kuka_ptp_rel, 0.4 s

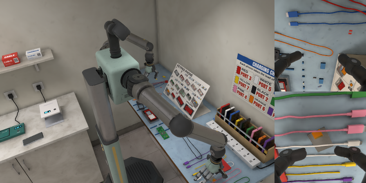R joints 80 88 -121 88 -50 2 -90, 318 -611 879, -2 2 -100, -100 -1 2, 45, tips 0 -32 129, 23 102 129, 0 31 130, -23 102 129. L joints 103 60 -125 115 -66 -5 -39, 438 336 993, 0 1 -100, 100 -1 0, 64, tips 0 41 140, 23 -101 130, 0 -40 141, -23 -103 129. Torso joints 882. Base. Camera -286 -1141 2066, 29 75 -59, 90 -43 -10

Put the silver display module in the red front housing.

R: PTP_REL {A1 -0.36, A2 -0.28, A3 -0.16, A4 -1.17, A5 0.71, A6 0.82, A7 -1.38}
R: GRIP(44.9)
L: PTP_REL {A1 0.01, A2 -0.04, A3 0.01, A4 0.04, A5 -0.03, A6 -0.01, A7 0.08}
L: GRIP(63.4)
